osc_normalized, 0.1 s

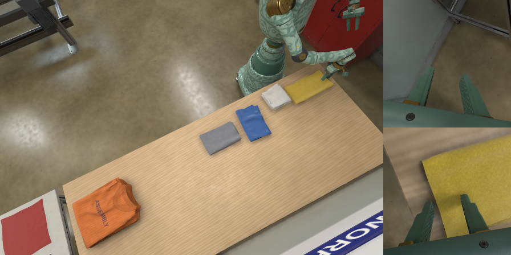R 465 -70 828, -3 -16 -99, -34 -93 16, 41. L 381 302 925, 61 -36 -71, -77 -2 -64, 40. Base. Camera 485 -1249 2189, -31 20 -93, 71 69 -9

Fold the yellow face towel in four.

[0.001, -0.001, -0.019, 0.000, 0.000, 0.000, 0.25, 0.000, 0.000, 0.000, 0.000, 0.000, 0.000, 0.27, 0.000, 0.000, 0.000]
